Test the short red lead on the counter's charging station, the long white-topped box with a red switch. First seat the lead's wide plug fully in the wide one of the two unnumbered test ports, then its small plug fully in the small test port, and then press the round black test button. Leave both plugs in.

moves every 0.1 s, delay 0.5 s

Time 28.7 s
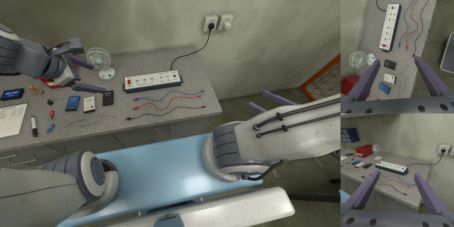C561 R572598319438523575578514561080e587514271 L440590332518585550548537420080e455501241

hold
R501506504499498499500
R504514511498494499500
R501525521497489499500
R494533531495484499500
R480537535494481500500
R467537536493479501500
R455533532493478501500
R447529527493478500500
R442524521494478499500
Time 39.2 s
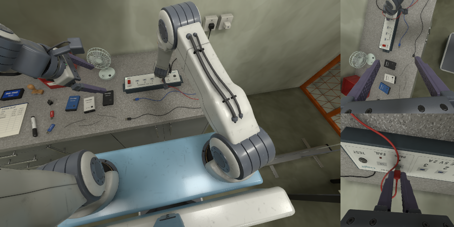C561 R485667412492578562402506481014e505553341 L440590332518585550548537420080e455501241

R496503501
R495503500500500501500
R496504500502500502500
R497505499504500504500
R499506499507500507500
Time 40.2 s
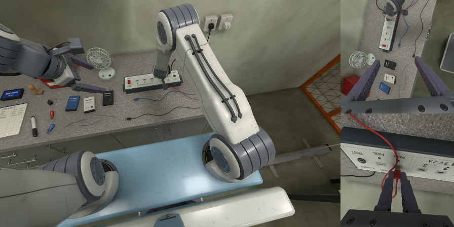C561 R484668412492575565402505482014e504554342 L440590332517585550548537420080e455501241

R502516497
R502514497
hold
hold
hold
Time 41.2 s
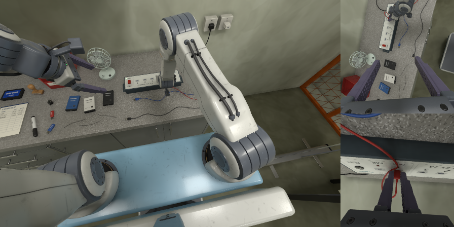C561 R485671412484565575402498481014e505560344 L440590332518585550548537420080e455501241

R500499500
hold
hold
hold
R502492491498499499500
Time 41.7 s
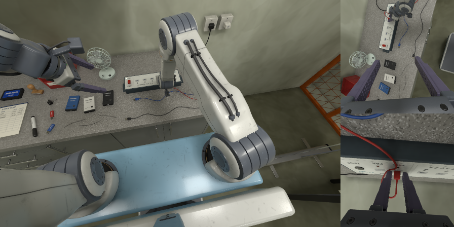C561 R485670412485565575402498482023e505560343 L440590332518585550548537420080e455501241

R504484481497498499500
R508476470494496497500
R511473465490494496500
R515473466487491494500
R518475470485488492500
R521479475484486491500
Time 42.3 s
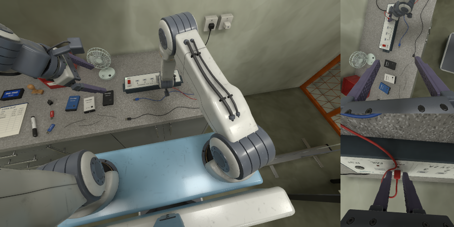C561 R485669410485566574402498481023e505556342 L440590332518585550548537420080e455501241

R524482479484486490500
R527485483485486488500
R528488487486486487500
R528491490486486486500
R528493491487486486500
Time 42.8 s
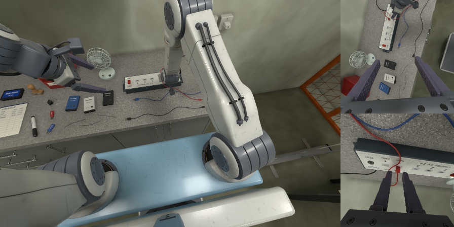C561 R491658397482577561405502470023e512538336 L440590332518585550548537420080e455501241

R527496490487486486500
R526499490488486485500
R525502490488487485500
R523503491488487484500
R522505491488487484500
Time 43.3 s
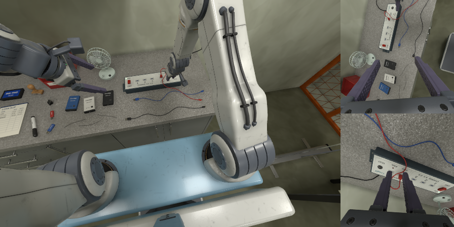C561 R503653390488592538415510448023e521530333 L440590332518585550548537420080e455501241

R521507491488487484500
R519509490488487484500
R518509490489487484500
R517510491489488483500
R517510492489488483500
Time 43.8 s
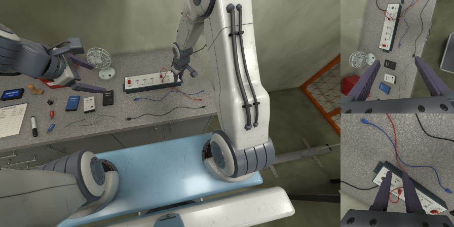C561 R512653387501598522429516431023e522530334 L440590332518585550548537420080e455501241

R517511492489488483500
R516511492489488483500
R516511492489488483500
R516511492489489482500
R516512493489489482500
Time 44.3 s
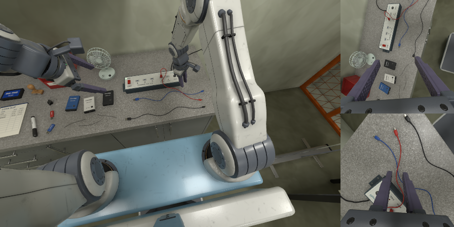C561 R520657383522597507448518417023e519536337 L440590332518585550548537420080e455501241

R516512493489489482500
R517513494489489482500
R517513494490490482500
R516514495491491482500
R515514496491492484500
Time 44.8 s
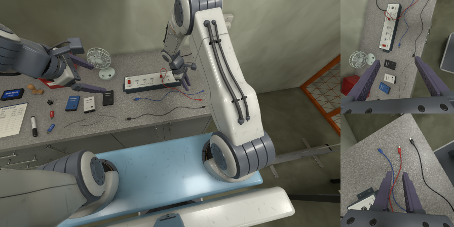C561 R527661379545589497467514407023e513546341 L440590332517585550548537420080e455501241

R514515497492493485500
R514515498494494488500
R513516497496497492500
R512516498497500496500
R508512498
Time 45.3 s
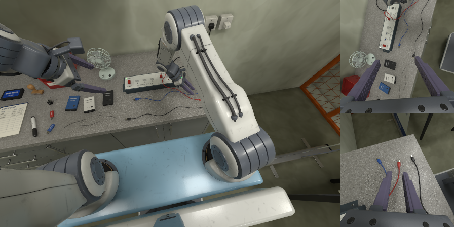C561 R534667377567574493484506401023e507560345 L440590332517585550548537420080e455501241

hold
R501502500
hold
hold
hold
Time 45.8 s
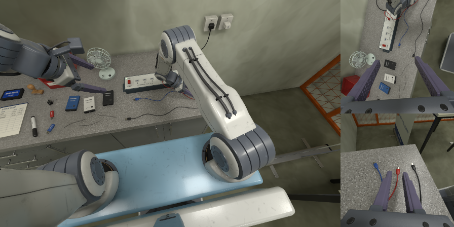C561 R539674376577563492489500401023e506571347 L440590332518585550548537420080e455501241

R505506498
R511512497501500500500
R514516496
R513516497
R510513498
R507511499
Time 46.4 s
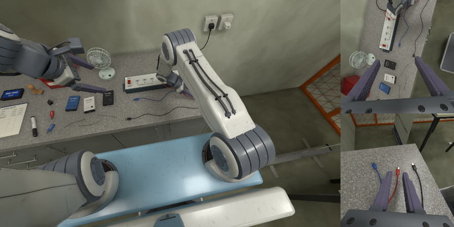C561 R540675376577563491489499401023e506572347 L440590332518585550548537420080e455501241

R504506499
hold
hold
R501501500500500500477
hold
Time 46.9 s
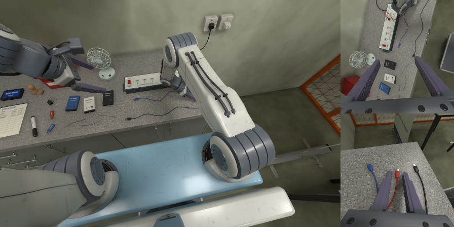C561 R545681375577563491489500401023e509576348 L440590332518585550548537420080e455501241

hold
hold
hold
hold
R498492501501501501500
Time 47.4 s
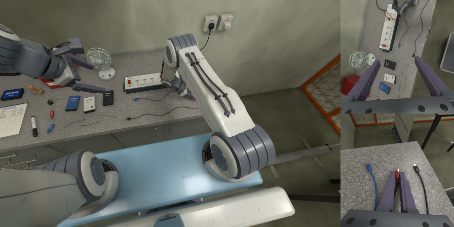C561 R546682375577563492489500401010e509576349 L440590332518585550548537420080e455501241

R496482503503502504500
R493475504505505508500
R491474504507508513500
R490477504508511515500
R489479505509513517500
R487481506509513518500
R486483507510513518500
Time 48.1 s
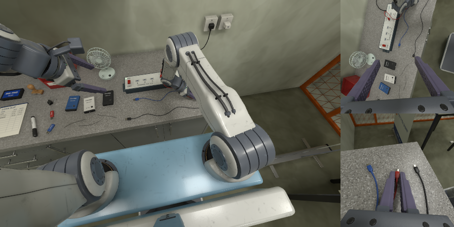C561 R545678375576565492488502401010e510570348 L440590332518585550548537420080e455501241

R485485508511513518500
R484487508511513517500
R483488509511513517500
R482489510511513517500
R481490511511513517500
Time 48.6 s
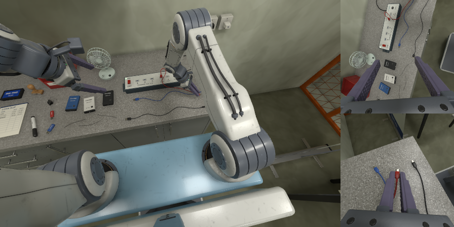C561 R540669377557581490470509405010e517554346 L440590332518585550548537420080e455501241

R481491512512513517500
R480492513512514516500
R480493513512514516500
R478494514512514516500
R478495514513514515500
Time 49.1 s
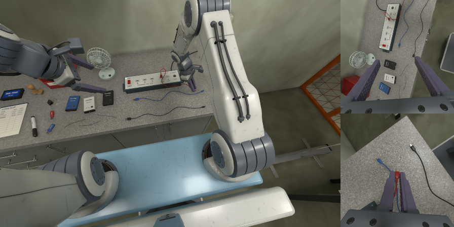C561 R533664381533594496450514414010e522543342 L440590332518585550548537420080e455501241

R478496515513514515500
R477496516513515514500
R477495517513515513500
R477495517514515512500
R480496515512512510500
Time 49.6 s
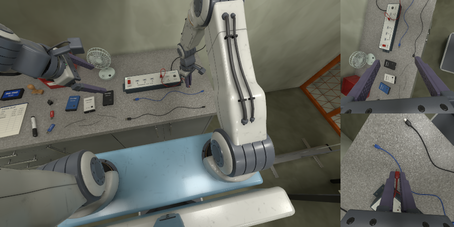C561 R523661387509599510429513431010e526537340 L440590332518585550548537420080e455501241

R483498513510510508500
R485499511509508507500
R485500511509508506500
R482500515511510506500
R479502520513512506500
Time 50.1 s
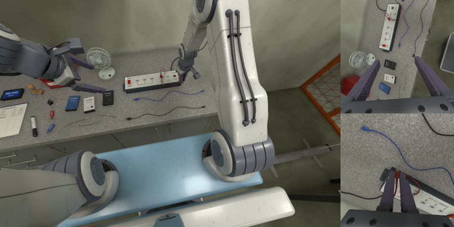C561 R515659393496596527415511448010e525535338 L440590332518585550548537420080e455501241

R476505524515513506500
R476507526515513505500
R478510526514511505500
R480512525513510504500
R483513522510506503500
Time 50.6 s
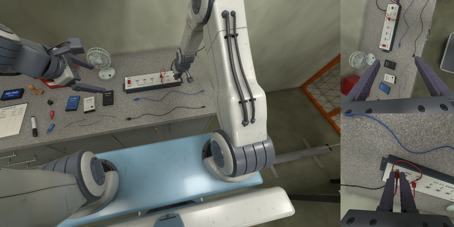C561 R508659399490591541408508462010e522537339 L440590332518585550548537420080e455501241

R486512518507503502500
R491509512
hold
hold
hold
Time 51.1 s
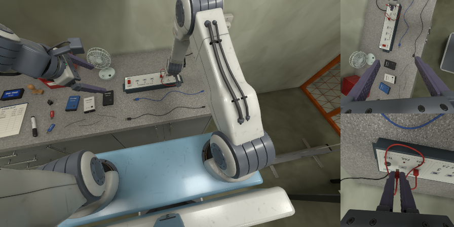C561 R498663409493580560402507479010e513547342 L440590332517585550548537420080e455501241

hold
R499503500
R499506501
R499508501
R500508500
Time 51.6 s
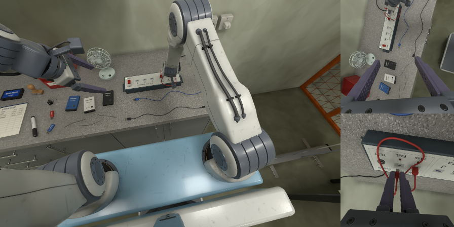C561 R495666413493577563402507481010e512550343 L440590332518585550548537420080e455501241

R500507499
R500505500
R500503500
R500502500
R499502500
R498502499499500500500
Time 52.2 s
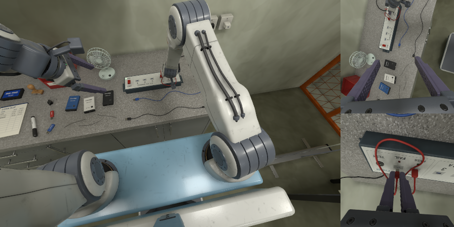C561 R495668413493577563402507481010e511553344 L440590332518585550548537420080e455501241

R497502499
R496502499
R497503499499500502500
R498504499499499503500
R499505499498499505500
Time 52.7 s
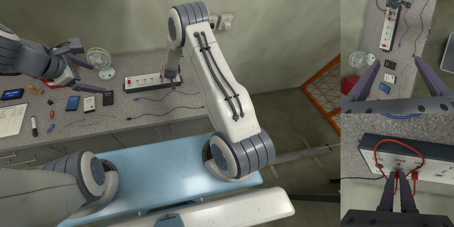C561 R495669414493577564402507481010e511554344 L440590332518585550548537420080e455501241

R500507499498499505500
R501509498497500504500
R502511498497500503500
R502513498
R501514497
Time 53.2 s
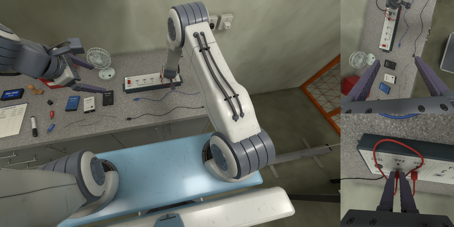C561 R495669414492577563402505481010e511554344 L440590332518585550548537420080e455501241

R501513497
hold
hold
R500504498498500499500
R500500500499500499510
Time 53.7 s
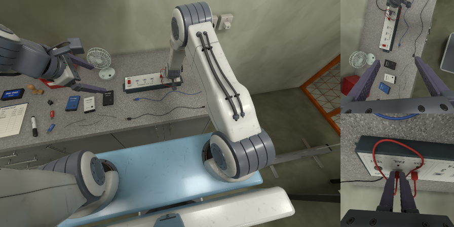C561 R495671414488577562402500481010e513555346 L440590332518585550548537420080e455501241

R500499500500500500509
R500499500500500500500
hold
hold
hold
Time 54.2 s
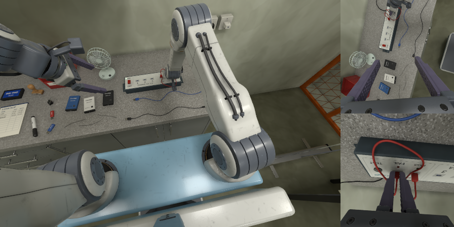C561 R495671414488577563402500481010e513555345 L440590332518585550548537420080e455501241

hold
hold
hold
hold
hold
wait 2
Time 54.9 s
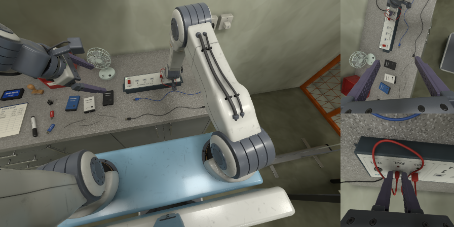C561 R495671414488577563402500481019e513555345 L440590332518585550548537420080e455501241

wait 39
R501490492499499500500
R503481485496499500500
R510470479490499500500
R518467481484499500481
R528474494480500499500
R534486509480501497500
R528502521483501495500
R518514525487500494500
R507520522
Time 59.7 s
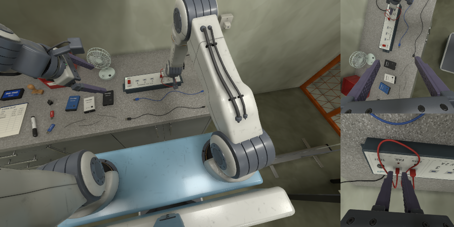C561 R498663408487582556402498480019e516545342 L440590332518585550548537420080e455501241

R501519517
R499513510
hold
hold
hold
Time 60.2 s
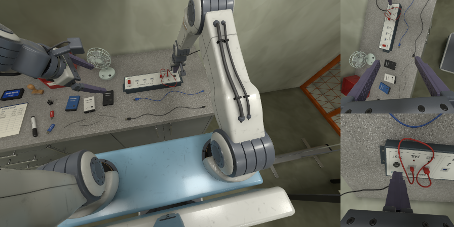C561 R507663415492593536402499481000e523548345 L440590332518585550548537420080e455501241

hold
R498506500
R497511500
R497514500
R498513500
R500511500
